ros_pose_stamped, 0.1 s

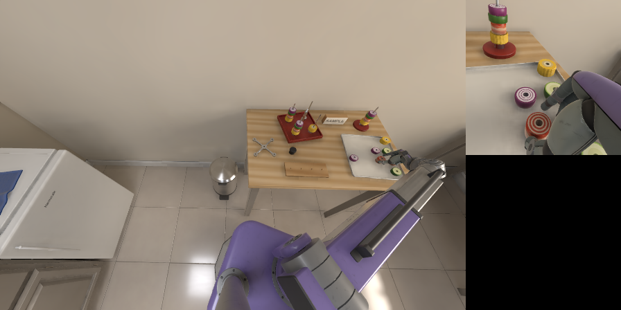R 730 -386 37, 19 40 -90, 91 -42 0, 23, tips 15 20 122, 15 79 123, 6 36 87, -9 31 78, -18 32 70. Base. Camera 20 194 811, 49 19 -85, 36 -93 0
pose: {position: {x: 0.7301, y: -0.3856, z: 0.0366}, orientation: {x: -0.820, y: -0.525, z: -0.192, w: 0.122}}
gripper: {position: 0.0227}
thumb: {thumb_x: 0.0151, thumb_y: 0.0199, thumb_z: 0.1221}
index: {index_x: 0.0153, index_y: 0.0789, index_z: 0.1233}
middle: {middle_x: 0.0063, middle_y: 0.0362, middle_z: 0.0868}
ring: {ring_x: -0.0087, ring_y: 0.0311, ring_z: 0.0785}
little: {little_x: -0.0181, little_y: 0.0321, little_z: 0.0701}
base: {forward: 0.0000, left: 0.0000, turn_left: 0.000}

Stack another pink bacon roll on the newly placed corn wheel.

pose: {position: {x: 0.7304, y: -0.3850, z: 0.0317}, orientation: {x: -0.820, y: -0.525, z: -0.192, w: 0.121}}
gripper: {position: 0.0219}
thumb: {thumb_x: 0.0149, thumb_y: 0.0204, thumb_z: 0.1221}
index: {index_x: 0.0143, index_y: 0.0793, index_z: 0.1232}
middle: {middle_x: 0.0063, middle_y: 0.0357, middle_z: 0.0869}
ring: {ring_x: -0.0087, ring_y: 0.0310, ring_z: 0.0779}
little: {little_x: -0.0178, little_y: 0.0320, little_z: 0.0703}
